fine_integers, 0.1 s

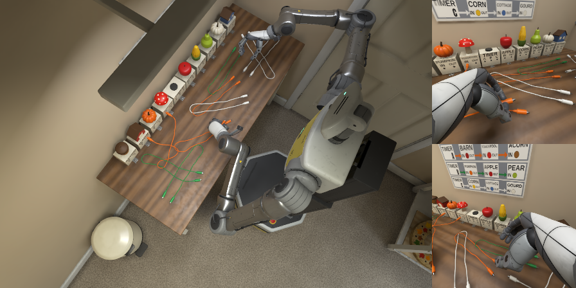R 519 -333 203, 0 54 -84, 100 0 0, 40, tips 14 23 134, 25 79 135, 6 79 135, -11 80 131. L 467 -10 55, -7 -53 -84, -99 12 1, 0, tips 18 -40 122, 19 -61 122, 7 -49 67, -11 -47 60. Base. Camera 302 523 1513, 9 -28 -96, -87 -49 6
51853,-33261,20284,-18918,-18976,-5572,3957,1402,2293,13420,2470,7857,13519,646,7883,13518,-1130,7966,13139,46693,-967,5531,17696,-19934,5079,0,1800,-4011,12153,1934,-6097,12237,680,-4860,6714,-1079,-4687,5999,0,0,0

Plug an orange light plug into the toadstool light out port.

51836,-33253,20267,-18918,-18979,-5578,3948,1389,2316,13424,2468,7874,13521,645,7921,13518,-1133,7954,13139,49151,-380,5841,19532,-18658,5537,55,2000,-6210,11153,2334,-4096,11137,681,-4829,6776,-1078,-4695,6002,0,0,1
